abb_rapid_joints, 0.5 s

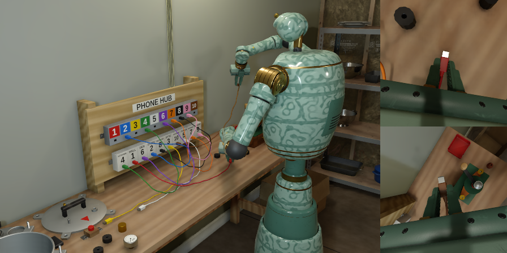R joints 121 38 -118 105 -126 98 -102, 508 -246 386, 30 -29 -91, -69 -72 0, 14. L joints 13 29 -51 104 51 -68 4, 343 63 32, 22 -45 -87, -90 -44 -1, 14. Torso joints 448. Base. Camera -655 1543 818, 62 -72 -32, -76 -65 -2
T_ROB_R: MoveAbsJ [120.8,38.0,-118.1,105.1,-125.7,98.4,-102.0], vmax, fine, tool0;
T_ROB_R: g_MoveTo 14.3;
T_ROB_L: MoveAbsJ [12.9,28.6,-51.1,103.8,51.5,-68.4,3.6], vmax, fine, tool0;
T_ROB_L: g_MoveTo 14.3;
Set_torso [447.8];
Set_base [0.0,0.0,0.0];

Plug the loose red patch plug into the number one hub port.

T_ROB_R: MoveAbsJ [120.7,38.1,-118.1,105.1,-125.7,98.4,-102.0], vmax, fine, tool0;
T_ROB_R: g_MoveTo 0.2;
T_ROB_L: MoveAbsJ [1.8,44.9,-40.0,126.4,52.2,-73.5,20.3], vmax, fine, tool0;
T_ROB_L: g_MoveTo 0.4;
Set_base [0.1,0.0,0.0];
